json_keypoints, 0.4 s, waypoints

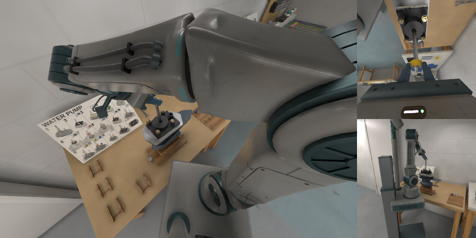R 277 288 437, 51 -40 -76, 63 78 1, 31. Base. Head 9 55. Camera -5 161 739, 57 9 -82, 15 -99 0
{"arm": {"points": [215.9, 336.2, 528.7, 261.0, 268.1, 437.1, 292.8, 307.7, 437.4]}, "base": [0.0, 0.0, 0.000], "head": [0.153, 0.958]}

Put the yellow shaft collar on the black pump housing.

{"arm": {"points": [216.2, 336.8, 454.5, 261.7, 269.6, 362.9, 292.3, 307.7, 363.1]}}
